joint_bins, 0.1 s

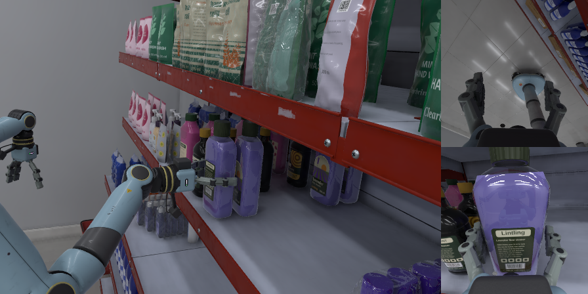R joints 12 23 105 -42 -51 56, 593 -500 1229, 77 -64 0, -64 -77 0, 103. L joints 49 0 55 0 -104 0, 614 241 1033, 0 0 -100, 0 -100 0, 104. Torso joints 617. Camera -275 -827 1546, 90 36 -26, 38 -92 7

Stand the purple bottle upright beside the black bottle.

123 125 136 126 125 126 254 128 128 128 128 128 128 255 128
